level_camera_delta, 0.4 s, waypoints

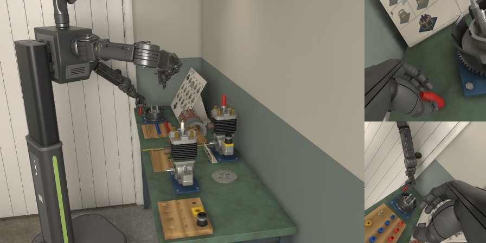R -106 466 1853, -10 95 29, -30 -31 90, 30, tips 13 18 104, 20 61 105, 5 61 105, -8 33 56, -18 33 50. L -281 736 2315, 0 100 1, -79 0 -62, 16, tips 13 -25 105, 20 -54 105, 5 -53 106, -8 -34 55, -18 -32 50. Base. Camera 776, -1 34 94, 100 2 0

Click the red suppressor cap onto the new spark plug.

R500500501500501500501t499500500i500500500m500500500r500500499l500500500 L500500500500500500498t500501499i500508501m500499499r500500500l501500500 B500499500
